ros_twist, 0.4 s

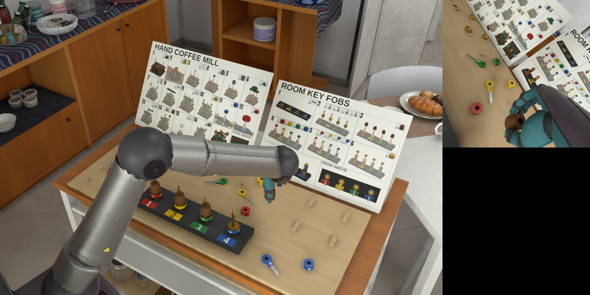R 621 -84 930, 0 0 -100, 75 66 0, 22, tips 16 27 124, 23 64 125, 6 65 125, -10 41 58, -21 40 53. Base. Camera -104 -610 1783, 56 55 -61, 69 -72 -1

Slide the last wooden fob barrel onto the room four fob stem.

twist: {linear: {x: -0.201, y: 0.040, z: 0.080}, angular: {x: 0.00, y: 0.00, z: 0.00}}
gripper: {position: 0.007}
thumb: {thumb_x: 0.000, thumb_y: 0.010, thumb_z: -0.005}
index: {index_x: 0.000, index_y: -0.006, index_z: -0.002}
middle: {middle_x: -0.002, middle_y: -0.005, middle_z: -0.002}
ring: {ring_x: 0.000, ring_y: 0.000, ring_z: 0.000}
little: {little_x: -0.001, little_y: 0.001, little_z: -0.003}
cmd_vel: {linear: {x: 0.000, y: 0.000}, angular: {z: 0.000}}
